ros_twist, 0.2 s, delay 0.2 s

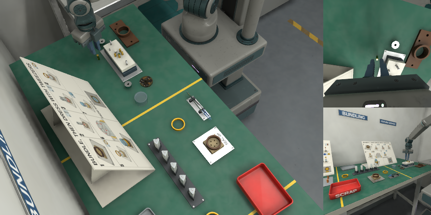R 496 -58 61, 0 0 -100, -95 -31 1, 14. Camera 697 758 980, -25 -44 -86, -83 56 -5

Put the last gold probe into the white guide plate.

twist: {linear: {x: 0.001, y: -0.001, z: -0.005}, angular: {x: 0.00, y: 0.00, z: 0.00}}
gripper: {position: 0.014}
